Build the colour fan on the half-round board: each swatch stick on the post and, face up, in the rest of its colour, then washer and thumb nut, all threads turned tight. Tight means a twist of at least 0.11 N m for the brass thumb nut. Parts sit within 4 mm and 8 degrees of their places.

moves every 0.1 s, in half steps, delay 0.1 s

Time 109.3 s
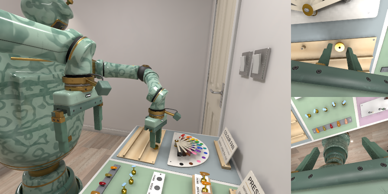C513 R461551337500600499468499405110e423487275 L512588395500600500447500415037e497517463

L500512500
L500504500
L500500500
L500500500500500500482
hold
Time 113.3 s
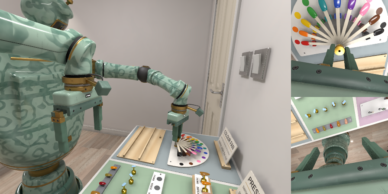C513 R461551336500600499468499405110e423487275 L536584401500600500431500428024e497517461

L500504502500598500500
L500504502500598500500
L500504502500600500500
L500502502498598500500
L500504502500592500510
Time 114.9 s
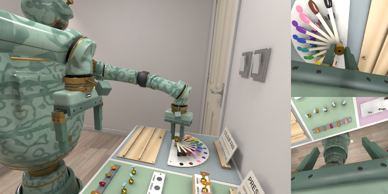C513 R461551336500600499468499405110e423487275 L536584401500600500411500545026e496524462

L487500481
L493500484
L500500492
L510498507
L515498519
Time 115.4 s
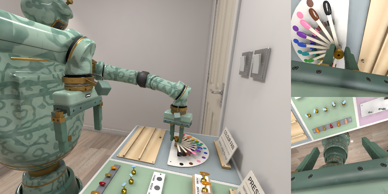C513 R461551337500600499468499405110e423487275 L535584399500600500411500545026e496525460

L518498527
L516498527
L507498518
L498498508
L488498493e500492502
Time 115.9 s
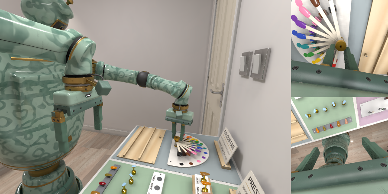C513 R461551337500600499468499405110e423487275 L537584404500600500411500545025e496525463

L483498481
L480498473
L484498473
L491498481
L500498492
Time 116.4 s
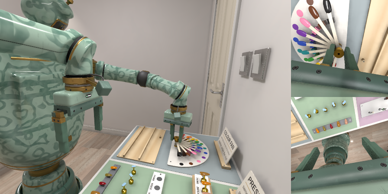C513 R461551336500600499468499405110e423487275 L534584399500600500411500545025e496524461

L510500507
L517500519
L518500527
L514500527
L507498518
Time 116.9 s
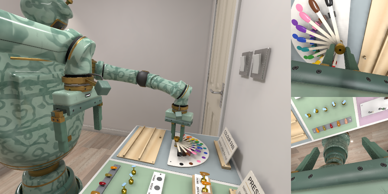C513 R461551337500600499468499405110e423487275 L536584402499600500411499545026e496524461

L498498508
L488498493
L483500481
L482500473
L484500473
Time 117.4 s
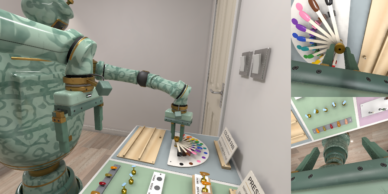C513 R461551336500600499468499405110e423487275 L536584401500600500411500545026e496524462

L491498481
L500498492
L510498509
L517500519
L518500527
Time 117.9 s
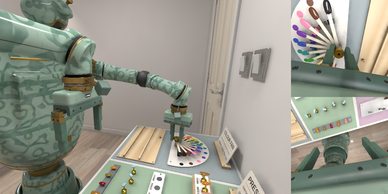C513 R460551336500600499468499405110e423487275 L535584400500600500411499545026e496524460

L514500527
L507498518
L498498508
L488498493
L483500483
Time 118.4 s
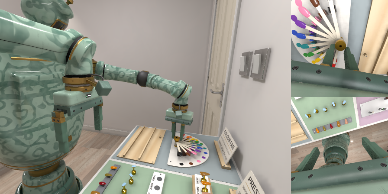C513 R461551336500600499468499405110e423487275 L537584404500600500411500545026e496524463

L485500485
hold
hold
hold
L489500489
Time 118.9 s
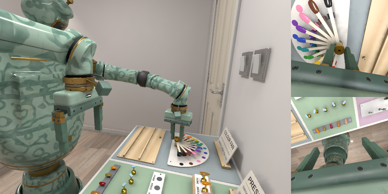C513 R461551336500600499468499405110e423487275 L536584401501600500411501545026e496524462

L487500479
L491500481
L500498492
L510498507
L515498519
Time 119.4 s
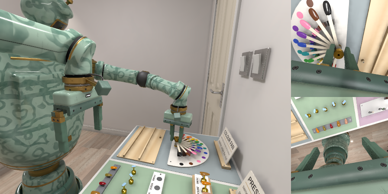C513 R461551337500600499468499405110e423487275 L535584399500600500411500545026e496524460

L517498525
L514498527
L507498518
L498498508
L488498493
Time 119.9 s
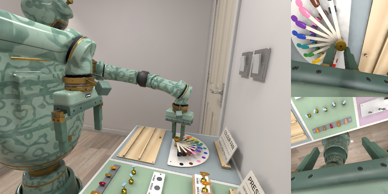C513 R461551337500600499468499405110e423487275 L537584404500600500411500545025e496524463

L483498483
L481498475
L484498473
L491498481
L500500492
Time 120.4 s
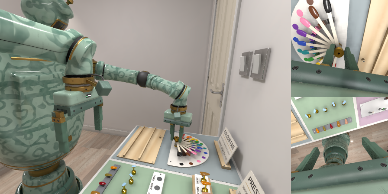C513 R461551336500600499468499405110e423487275 L534584399500600500411500545025e496524461

L510500507
L515500519
L518500527
L516500527
L507498518
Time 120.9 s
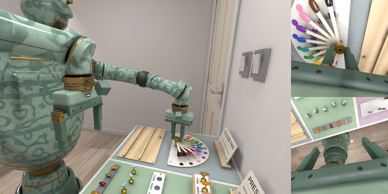C513 R461551337500600499468499405110e423487275 L536584402499600500411499545026e496524461

L498498508
L488498493
L483500483
L481500475
L484498473
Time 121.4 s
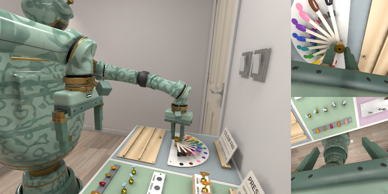C513 R461551336500600499468499405110e423487275 L536584402501600500411500545026e496524463

L491498481
L500500492
L510500507
L515500519
L518500527
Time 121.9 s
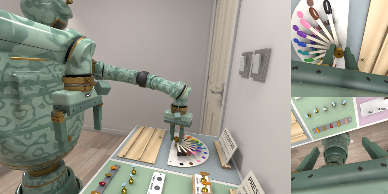C513 R460551337500600499468499405110e423487275 L535584399500600500411500545026e496524460

L516500527
L507498518
L498498508
L488498493
L483500483
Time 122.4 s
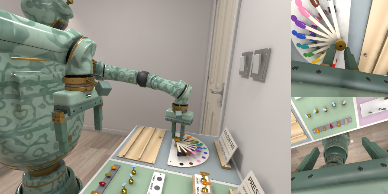C513 R461551336500600499468499405110e423487275 L537584404500600500411500545026e496524463

L481498475
L483498475
L491498481
L500500492
L510500507
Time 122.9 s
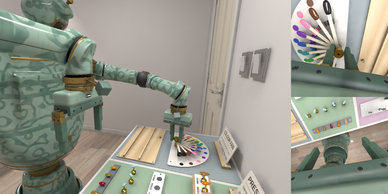C513 R461551337500600499468499405110e423487275 L534584399500600500411500545025e496525460

L515500517
L517500525
L514500527
L507498520
L498498508
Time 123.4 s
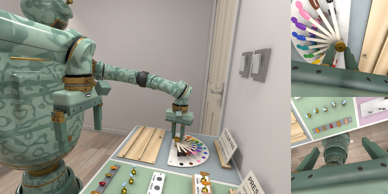C513 R461551337500600499468499405110e423487275 L537584404499600500411499545025e496525462

L488498493e502492502
L483498483
L485498485
hold
hold
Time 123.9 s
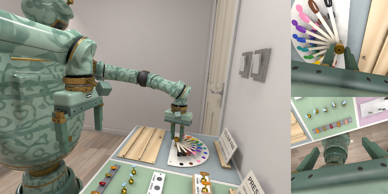C513 R461551336500600499468499405110e423487275 L536584402501600500411500545026e496524462

hold
L489498489
L487498479
L491498481
L498498492
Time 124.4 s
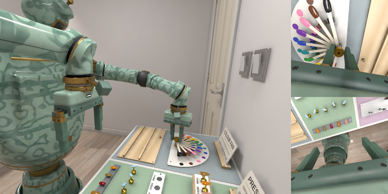C513 R461551337500600499468499405110e423487275 L535584399500600500411500545025e496524461

L506498508
L509500521
L507500516
L502500506
L500498502
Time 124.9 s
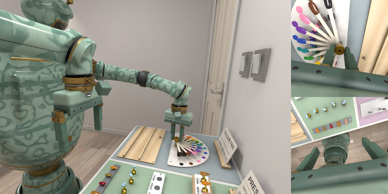C513 R461551337500600499468499405110e423487275 L536584401500600500411500545025e496524461

hold
hold
hold
L500498500500500500491
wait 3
L500498500500510500500
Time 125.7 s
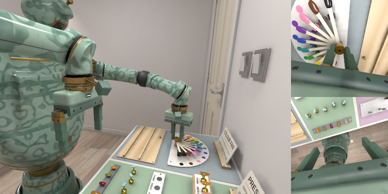C513 R461551337500600499468499405110e423487275 L536584401500600500411500545024e496524461

L500498500498526500500
L500498500498544500500
L500498500500560498500
L500498500500570498500
L498500500500572500500
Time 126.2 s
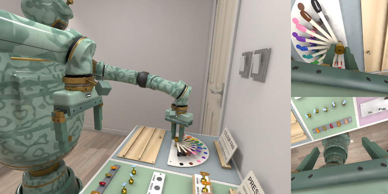C513 R461551337500600499468499405110e423487275 L536584401500600500429500570025e496525462

L498500500500560500500
L498498500500492500500
hold
hold
hold
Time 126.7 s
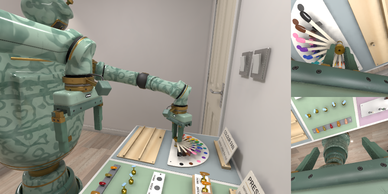C513 R461551337500600499468499405110e423487275 L536584401500600500447500585024e496527461

hold
L500498500500522500500
L500498502500542500500
L500498500500532500500
hold
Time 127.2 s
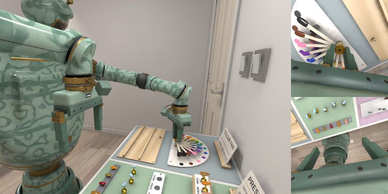C513 R461551336500600499468499405110e423487275 L536584401500600500463500593024e496527461

hold
L498498500500502500516
hold
hold
hold
L500498502500500500520
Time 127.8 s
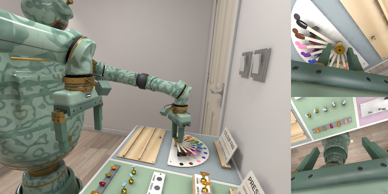C513 R461551336500600499468499405110e423487275 L536584401500600500466500594040e496527461

L498488502
L498474504
L493452516
L484436531
L475436555
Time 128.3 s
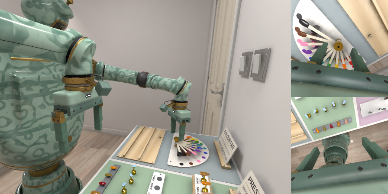C513 R461551336500600499468499405110e423487275 L536580402500600500466500594060e496524463

L468444572
L463454582500500500500
L463460582
L468466572
L475470557
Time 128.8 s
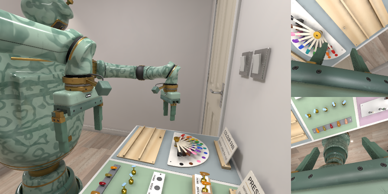C513 R461551337500600499468499405110e423487275 L527564421501600499466501594060e491516484

L482478539
L489486523
L495492510
hold
L498500500
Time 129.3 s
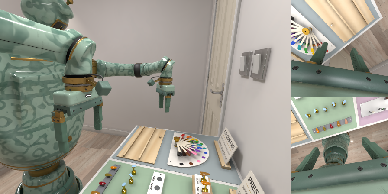C513 R461551337500600499468499405110e423487275 L523559430500600499466501594060e486514492

hold
hold
hold
hold
hold
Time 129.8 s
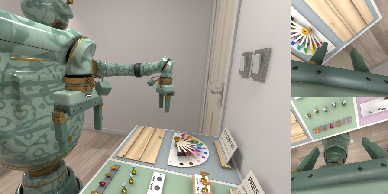C513 R461551337500600499468499405110e423487275 L523559430500600500466500594060e486514492

hold
hold
hold
hold
hold
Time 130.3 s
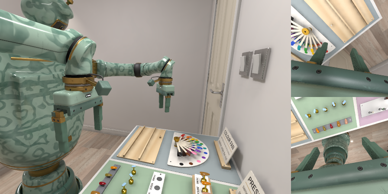C513 R461551337500600499468499405110e423487275 L523559430500600500466500594060e486514492

done
